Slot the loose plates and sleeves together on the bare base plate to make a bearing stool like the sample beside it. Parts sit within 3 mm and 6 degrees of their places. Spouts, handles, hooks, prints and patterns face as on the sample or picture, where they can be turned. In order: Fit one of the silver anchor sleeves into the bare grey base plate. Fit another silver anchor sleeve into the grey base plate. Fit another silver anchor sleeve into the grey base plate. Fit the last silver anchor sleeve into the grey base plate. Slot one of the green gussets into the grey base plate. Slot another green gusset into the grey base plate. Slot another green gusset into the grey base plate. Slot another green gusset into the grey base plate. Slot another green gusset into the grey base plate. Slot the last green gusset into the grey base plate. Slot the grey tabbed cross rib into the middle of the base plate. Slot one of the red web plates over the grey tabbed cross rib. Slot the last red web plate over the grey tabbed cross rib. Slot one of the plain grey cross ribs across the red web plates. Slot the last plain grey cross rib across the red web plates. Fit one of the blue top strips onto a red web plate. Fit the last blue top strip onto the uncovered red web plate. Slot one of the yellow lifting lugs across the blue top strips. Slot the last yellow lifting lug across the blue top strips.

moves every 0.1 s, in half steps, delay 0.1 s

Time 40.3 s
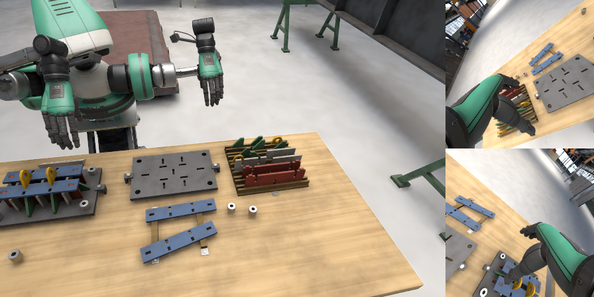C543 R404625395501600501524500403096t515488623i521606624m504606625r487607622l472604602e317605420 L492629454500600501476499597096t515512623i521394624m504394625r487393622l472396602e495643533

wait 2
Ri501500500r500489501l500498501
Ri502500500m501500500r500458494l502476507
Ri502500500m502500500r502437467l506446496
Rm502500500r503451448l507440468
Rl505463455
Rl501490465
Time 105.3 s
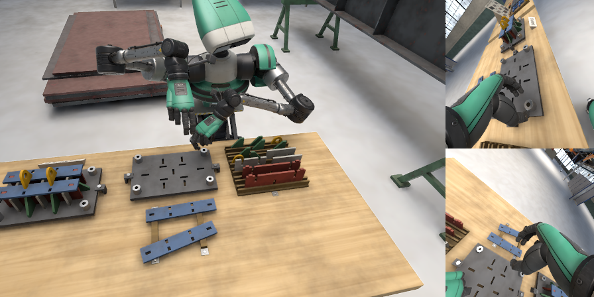C543 R480630411500600501520501402041t514519625i524575625m506575625r490540566l479539559e406611476 L491682447498600500586502552042t515482624i524425625m506425626r490460566l479461559e590660482

R500472504e503500488 L500472502498500502500e493490512
R500460504e505490490 L500460502e491476515
R500452504498500500500e507482492 L500452502e491466515
R500442502e511476493 L500444502e487460513
R500448502e510472495 L500448502e489458513
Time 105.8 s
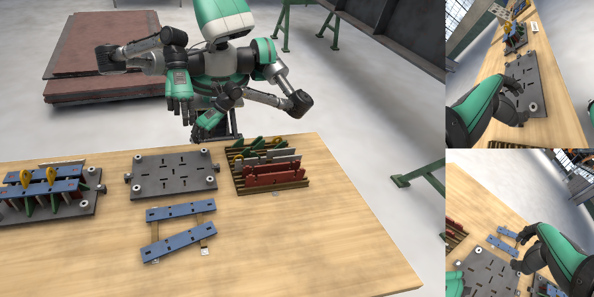C543 R480620412500600500520500402041t514519625i524575625m506575625r490540566l479539559e407610474 L490673447497600498586503552042t515482624i524425625m506425626r490460566l479461560e588656484

R500456500e508470499 L500456500e491460513
R500460500e508470501 L500460500e493460514
R500460500e508470501 L500458500e493460514
R500458500e508468501 L500458500e493460514
R500456500e508466501 L500456500e493458512
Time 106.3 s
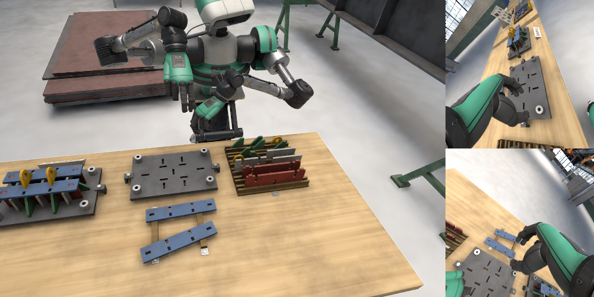C543 R480607412500600500520500402041t514519625i524575625m506575625r490540566l479539559e410600473 L490660447498600499586503552042t515482624i524425625m506425626r490460566l479461560e586643488

R500458500e508468501 L500458500e493460512
R500458500e508468501 L500458500e493460512
R500458498e508466501 L500456500e493458512
R500458500500502500500e508466501 L500456500e493458512
R500456500e510466499 L500456500e493458510
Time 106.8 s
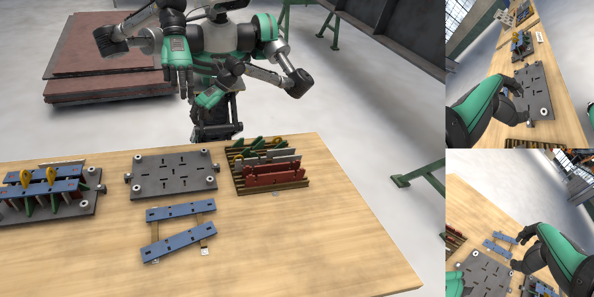C543 R480598411500600500520500402041t514519625i524575625m506575625r490540566l479539559e411594473 L490650447497600499586503551042t515482624i524425625m506425626r490460566l479461560e585635490

R500458500e510468499 L502458500e493460510
R500458498e510470499 L502458500e493462510
R500460498502500500500e510472497 L500458500e491462509
R500460498e510472497 L500458500e491462509
R500466500e508476497 L500466500e491464509
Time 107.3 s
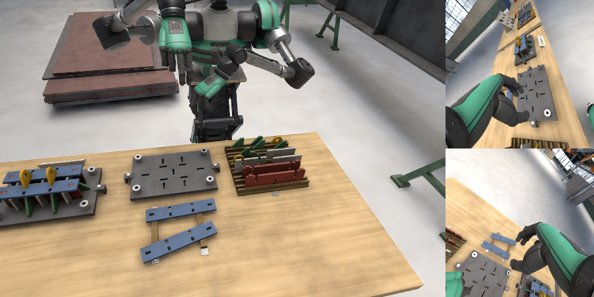C543 R480586411500600501520501402041t514519625i524575625m506575625r490540566l479539559e415584473 L490638447497600499586503552042t515482624i524425625m506425626r490460566l479461560e583623493

R500476500e506486496 L500476500e493474510
R500488500e508502495 L500488500502500500500e494490506
R500498498e508508495 Le494502502
hold
hold
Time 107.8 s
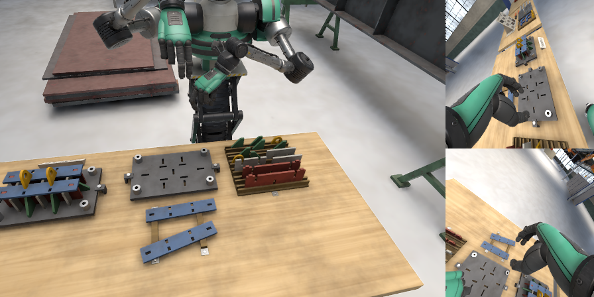C543 R480583411500600501520501402041t514519625i524575625m506575625r490540566l479539559e416584472 L490636447497600500586502552042t515482624i524425625m506425626r490460566l479461560e582620495

hold
hold
L516504503500494500500t500496500i500503500m500504500
L534512504500486500500t500491500i500508500m500509500
L560524506500476500500t500488500i500511500m500512500
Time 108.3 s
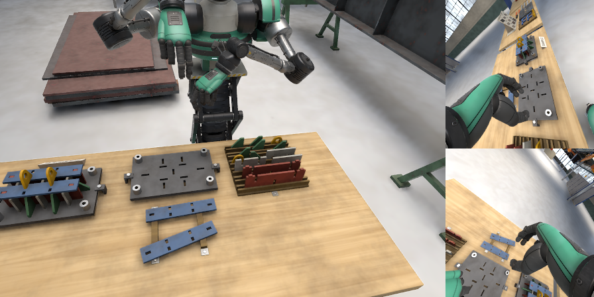C543 R480583411500600501520501402041t514519625i524575625m506575625r490540566l479539559e416584472 L492636447498600500584502554038t515479624i524426625m506427626r490460566l479461560e582621495

L578532509498470500500t500498499i500501500m500501499
L589538512500464500500t501494499i499503500m500503499r500500499l500500499
L593540514500462498500t500497500i500504500m500503500r499500500l501500500
L595540513500460498500t500498500i500502500m500502500
L595540513500462498500t500494499i500504499m500504499r500500498l500500498
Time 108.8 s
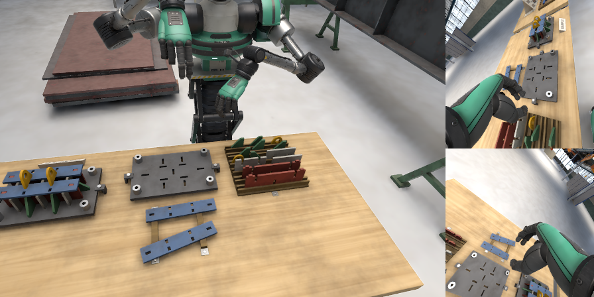C543 R480583411500600501520501402041t514519625i524575625m506575625r490540566l479539559e416584472 L513645450498600498566503575019t515469624i524435625m506436625r490460566l479461559e597626507

L593540512500462500500t500501500i500501500m500501500r500500501l499500500
L593540512500462500500t500497500i500503500m500502500r501500500l500500499
L593540510500460500500t500502501i500500501m500500501r500500501l501500501
L595540513500460498500t500498500i500501500m500501500
L593540512500462498500t500501500m500499500e543484567
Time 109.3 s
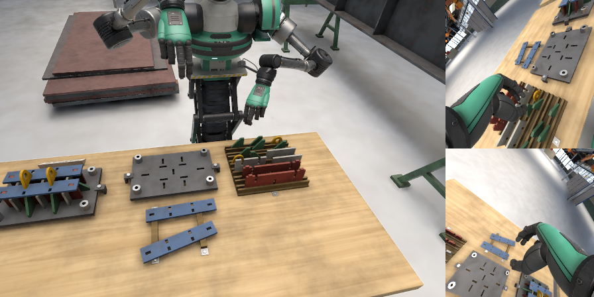C543 R480583411500600501520501402041t514519625i524575625m506575625r490540566l479539559e416584472 L536655453498600497536503593015t515468624i524437626m506438625r490460566l479461559e612628525

L593540512500462498500t500501500e540478565
L593542510500462498500
L593540510500460500500
L588538510500460500500m500501500
L579536512498462500500
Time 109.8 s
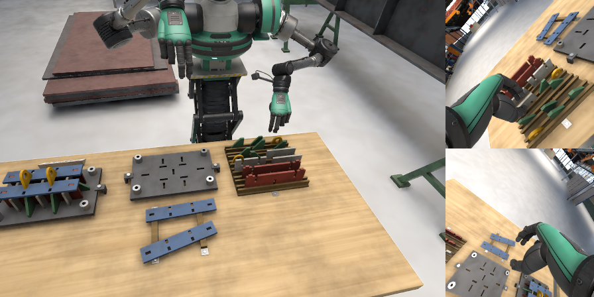C543 R480583411500600501520501402041t514519625i524575625m506575625r490540566l479539559e416584472 L562667456500600497500503600016t515469624i524438625m506437625r490460566l479461559e622622544

L564540508498472498500
L550544505500482498500
L530542504
L514534503
L504520500
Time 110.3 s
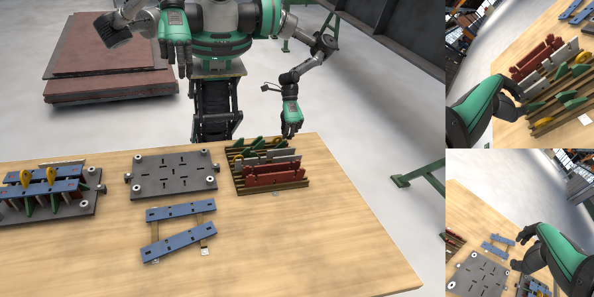C543 R480583411500600501520501402041t514519625i524575625m506575625r490540566l479539559e416584472 L573677457501600497485504599016t515469624i524438625m506438625r490460566l479461559e623621549

L500508500
hold
hold
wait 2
L500510500500498500500
L500522500
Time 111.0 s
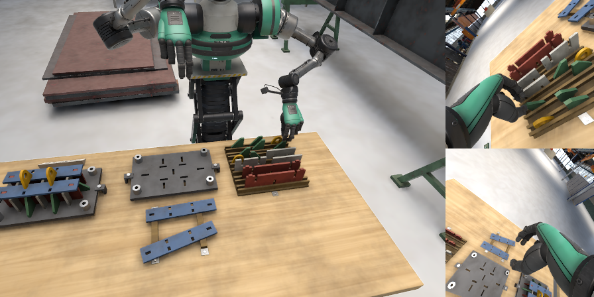C543 R480583411500600501520501402041t514519625i524575625m506575625r490540566l479539559e416584472 L573678457501600496485504599016t515469624i524438625m506438625r490460566l479461559e623621550

L500530502500498502500
L500530500
L500528500
L500524500
hold
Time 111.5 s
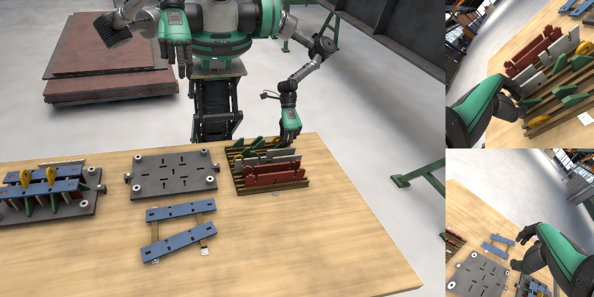C543 R480583411500600501520501402041t514519625i524575625m506575625r490540566l479539559e416584472 L573684457500600496484504599016t515469624i524438625m506438625r490460566l479461559e622624550

hold
L500500500
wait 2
Lt500496500i500504500m500504500
L500502500
Lt500496500i500505500m500505500
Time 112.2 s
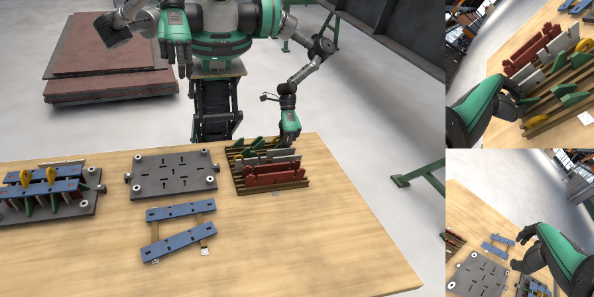C543 R480583411500600501520501402041t514519625i524575625m506575625r490540566l479539559e416584472 L573686457500600496484504599012t515467624i524440625m506440625r490460566l479461559e622625550

Lt500496500i500505500m500505500
Lt500496500i500505500m500505500
Lt500501500m500501500
Lt500495498i499502499m500502499
L500498502t501489496i499503498m500504497r500500497l500500498
